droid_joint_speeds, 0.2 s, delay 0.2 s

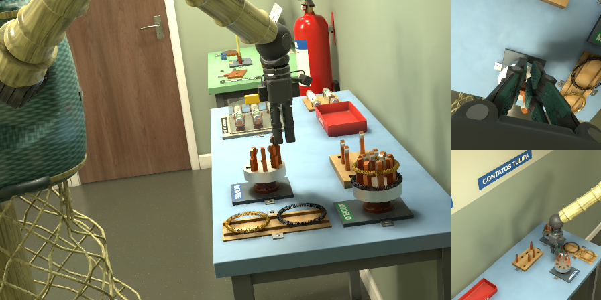R joints 139 43 22 111 -62 -54 45, 688 -343 1022, 0 1 -100, -13 -99 -1, 9. Torso joints 704. Base. Camera 371 -1821 1493, 11 95 -31, 98 -16 -13

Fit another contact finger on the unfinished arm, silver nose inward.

[-0.04, 0.00, -0.01, 0.00, -0.03, 0.04, 0.01, 1.00, 0.001, 0.000, 0.000, 0.00]
